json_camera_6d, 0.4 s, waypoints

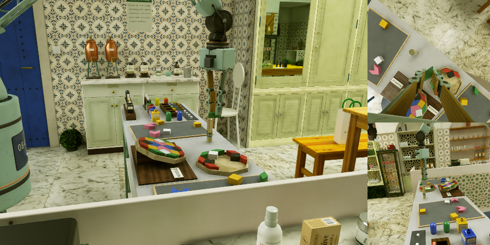R 130 -59 1202, -1 96 28, 71 21 -68, 23. Camera 1204, 1 -96 -27
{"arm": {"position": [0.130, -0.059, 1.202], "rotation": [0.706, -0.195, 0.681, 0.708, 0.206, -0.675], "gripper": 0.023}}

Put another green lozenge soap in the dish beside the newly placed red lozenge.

{"arm": {"position": [0.152, -0.009, 1.055], "rotation": [0.813, -0.156, 0.562, 0.583, 0.221, -0.782], "gripper": 0.000}}
